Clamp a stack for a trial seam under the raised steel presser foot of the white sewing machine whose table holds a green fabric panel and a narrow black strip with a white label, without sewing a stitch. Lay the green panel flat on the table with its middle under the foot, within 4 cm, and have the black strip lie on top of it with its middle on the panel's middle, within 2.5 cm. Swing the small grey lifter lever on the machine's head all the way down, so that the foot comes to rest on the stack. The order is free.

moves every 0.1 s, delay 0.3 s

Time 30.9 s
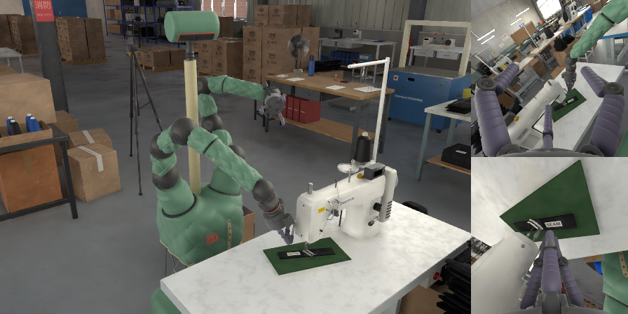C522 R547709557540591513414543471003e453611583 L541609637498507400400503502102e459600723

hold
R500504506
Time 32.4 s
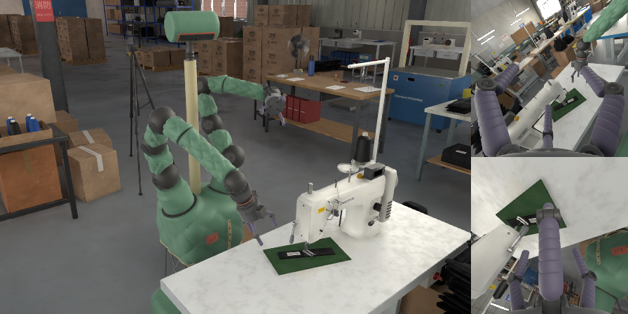C522 R519696553540591513414542471102e430601589 L541609637498507400400503503102e459599723

R498497501
R499498501
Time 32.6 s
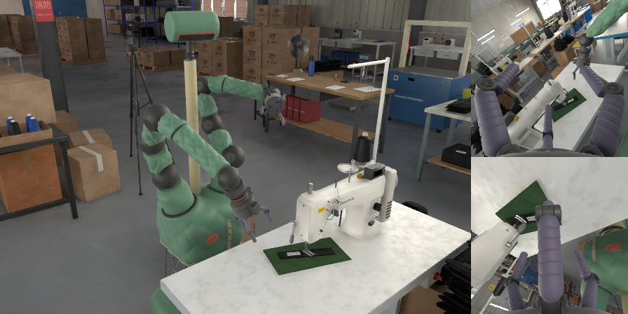C522 R515693552540591513414542471102e427600590 L541610637498507400400503502102e459600724

hold
hold
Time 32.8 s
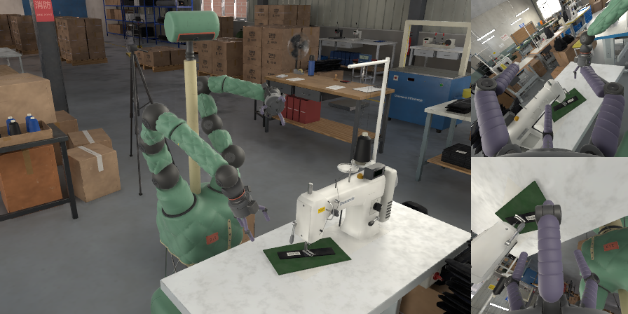C522 R515693552540591513414542471102e427600591 L541610637498507400400503502102e459600724

hold
hold
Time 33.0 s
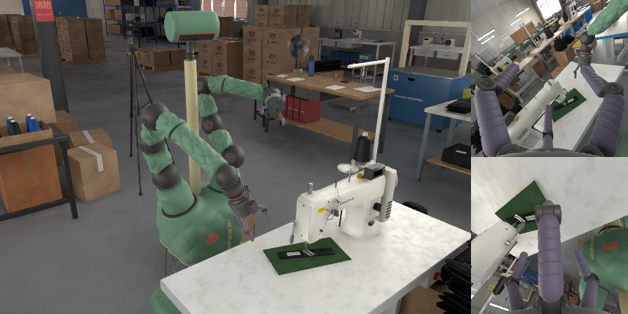C522 R515693552540591513414542471102e427600591 L541610637498507400400503502102e459600724

hold
hold
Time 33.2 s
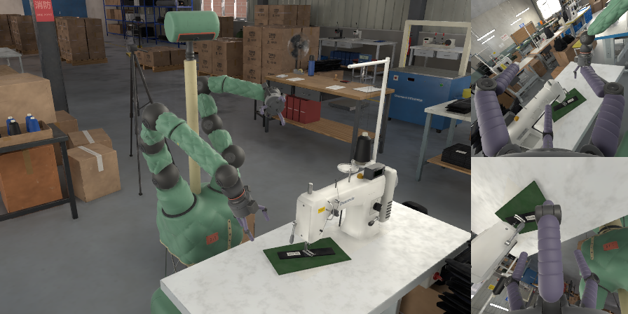C522 R515693552540591513414542471102e427600591 L541610637498507400400503502102e459600723

hold
hold
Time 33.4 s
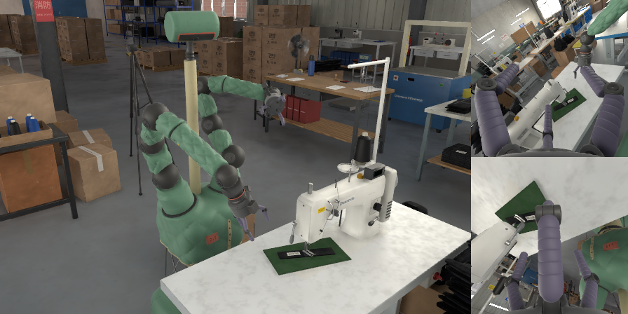C522 R515693552540591513414542471102e427600591 L541610637498507400400503502102e459600723

hold
hold
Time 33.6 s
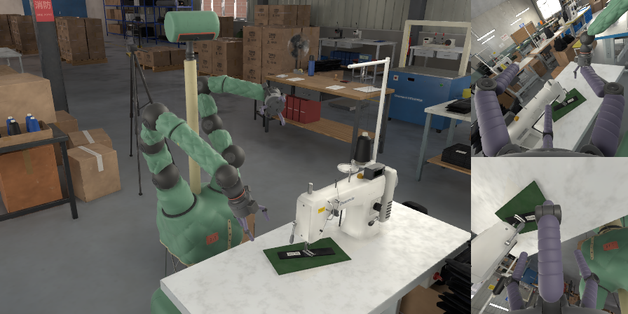C522 R515693552540591513414542471102e427600591 L541610637498507400400503502102e459600723

done
